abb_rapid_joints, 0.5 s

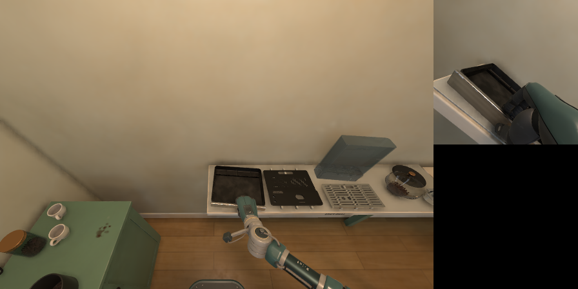R joints -5 38 -47 107 -42 -41 80, 429 -104 876, 42 5 -91, 90 12 42, 6, tips 17 30 124, 21 53 125, 2 49 125, -13 48 122, -27 52 109. Torso joints 886. Base. Head 0 47. Camera 131 -4 1607, 68 0 -73, 0 -100 0
MoveAbsJ [-4.8,38.4,-47.2,107.1,-42.3,-41.0,80.0], vmax, fine, tool0;
g_MoveTo 6.1;
Set_thumb [17.2,30.3,123.6];
Set_index [20.6,53.4,125.3];
Set_middle [1.7,49.4,125.5];
Set_ring [-12.9,47.7,122.1];
Set_little [-27.4,52.3,108.8];
Set_torso [886.0];
Set_base [0.0,0.0,0.0];
Set_head [0.1,47.0];

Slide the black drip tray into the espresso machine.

MoveAbsJ [-7.1,40.6,-46.6,113.0,-41.6,-44.0,78.4], vmax, fine, tool0;
g_MoveTo 0.0;
Set_thumb [18.1,69.3,104.6];
Set_index [19.1,31.3,114.8];
Set_middle [5.5,37.1,118.5];
Set_ring [-11.5,41.8,119.4];
Set_little [-27.5,51.1,108.8];
Set_base [0.1,-0.1,0.0];
